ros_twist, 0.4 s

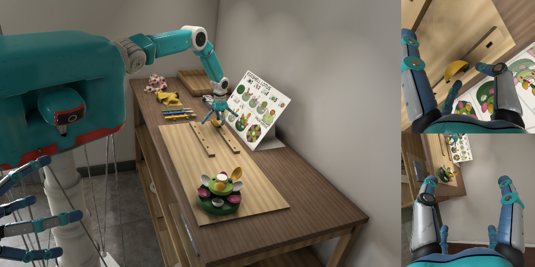R 490 -176 429, -7 97 -24, 92 15 37, 126, tips 0 -73 123, 72 0 123, 0 72 123, -72 0 123. L 40 801 68, 6 12 -99, -89 46 0, 39, tips 0 26 123, 96 0 109, 0 -26 123, -95 0 109. Base. Camera 863 -262 769, -58 64 -51, 71 70 8

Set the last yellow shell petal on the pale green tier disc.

right_twist: {linear: {x: 0.000, y: 0.000, z: 0.000}, angular: {x: 0.00, y: 0.00, z: 0.00}}
right_gripper: {position: 0.126}
right_thumb: {thumb_x: 0.000, thumb_y: 0.000, thumb_z: 0.000}
right_index: {index_x: 0.000, index_y: 0.000, index_z: 0.000}
right_middle: {middle_x: 0.000, middle_y: 0.000, middle_z: 0.000}
right_ring: {ring_x: 0.000, ring_y: 0.000, ring_z: 0.000}
left_twist: {linear: {x: 0.003, y: -0.002, z: -0.014}, angular: {x: 0.00, y: 0.00, z: 0.00}}
left_gripper: {position: 0.039}
left_thumb: {thumb_x: 0.000, thumb_y: 0.000, thumb_z: 0.000}
left_index: {index_x: 0.000, index_y: 0.000, index_z: 0.000}
left_middle: {middle_x: 0.000, middle_y: 0.000, middle_z: 0.000}
left_ring: {ring_x: 0.000, ring_y: 0.000, ring_z: 0.000}
cmd_vel: {linear: {x: 0.000, y: 0.000}, angular: {z: 0.000}}
